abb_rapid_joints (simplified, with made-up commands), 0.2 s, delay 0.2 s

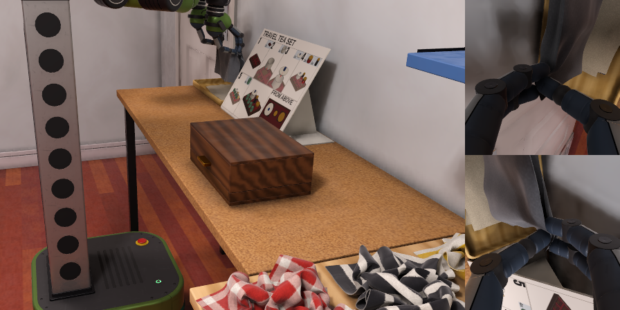R joints -44 15 84 6 -100 43, 495 125 959, 57 7 -82, 82 -2 57, 0, tips 0 -1 143, 12 9 147, -12 13 144. L joints 15 -4 107 2 -109 -15, 493 297 961, 57 -7 -82, -82 -3 -57, 0, tips 0 3 140, 12 -2 147, -12 -10 142. Torso joints 781. Base. Camera -164 -1586 1263, 34 87 -35, 94 -35 3
T_ROB_R: MoveAbsJ [-43.7,14.7,83.6,6.3,-99.6,43.1], v10, fine, tool0;
T_ROB_R: g_MoveTo 0.0;
T_ROB_R: Set_thumb [0.0,-0.7,143.3];
T_ROB_R: Set_index [11.5,9.3,147.4];
T_ROB_R: Set_middle [-11.5,13.2,144.3];
T_ROB_L: MoveAbsJ [14.9,-4.0,106.7,2.5,-108.6,-15.4], v10, fine, tool0;
T_ROB_L: g_MoveTo 0.0;
T_ROB_L: Set_thumb [0.0,2.9,140.4];
T_ROB_L: Set_index [11.5,-1.6,147.3];
T_ROB_L: Set_middle [-11.5,-9.9,142.2];
Set_torso [781.5];
Set_base [0.0,0.0,0.0];

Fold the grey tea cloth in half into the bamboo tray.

T_ROB_R: MoveAbsJ [-39.5,21.9,72.2,4.9,-94.7,38.3], v300, fine, tool0;
T_ROB_R: Set_thumb [0.0,21.2,128.4];
T_ROB_R: Set_index [11.5,-16.5,134.2];
T_ROB_R: Set_middle [-11.5,-1.5,137.6];
T_ROB_L: MoveAbsJ [13.1,4.2,96.4,3.1,-105.0,-13.7], v300, fine, tool0;
T_ROB_L: Set_thumb [0.0,-12.3,131.2];
T_ROB_L: Set_index [11.5,21.6,133.9];
T_ROB_L: Set_middle [-11.5,-2.9,139.2];
